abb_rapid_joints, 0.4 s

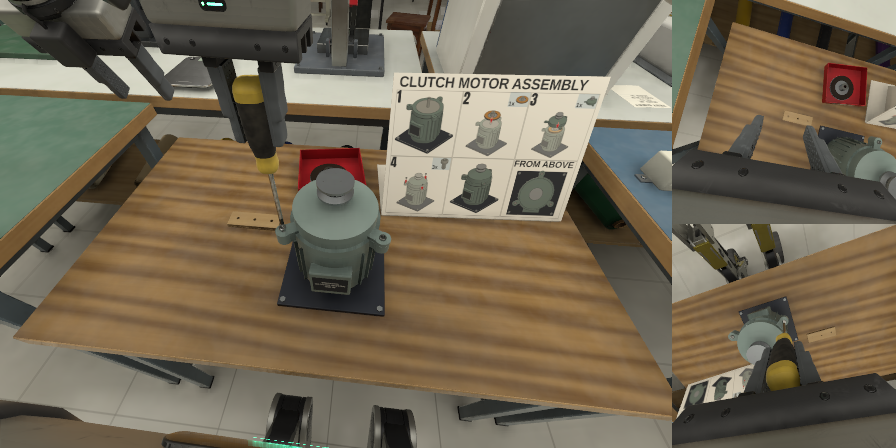R joints 114 -6 -84 77 -67 98 -90, 354 112 337, 0 0 -100, 6 100 0, 29. L joints 108 68 -85 109 -93 91 43, 468 320 318, 40 2 -91, 3 -100 0, 56. Torso joints 361. Base. Head 6 51. Camera 116 8 489, 63 7 -78, 11 -99 0
T_ROB_R: MoveAbsJ [114.2,-6.1,-83.9,77.3,-67.0,97.9,-90.1], vmax, fine, tool0;
T_ROB_R: g_MoveTo 29.0;
T_ROB_L: MoveAbsJ [108.1,68.0,-85.5,109.2,-93.0,90.5,42.5], vmax, fine, tool0;
T_ROB_L: g_MoveTo 56.4;
Set_torso [361.3];
Set_base [0.0,0.0,0.0];
Set_head [6.2,50.9];

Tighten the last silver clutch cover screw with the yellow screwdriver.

T_ROB_R: MoveAbsJ [110.4,-6.9,-80.1,77.2,-71.4,101.1,-135.9], vmax, fine, tool0;
T_ROB_R: g_MoveTo 0.5;
T_ROB_L: MoveAbsJ [108.0,68.1,-85.5,109.3,-93.0,90.4,42.6], vmax, fine, tool0;
Set_torso [362.2];
Set_base [-0.1,0.0,0.0];
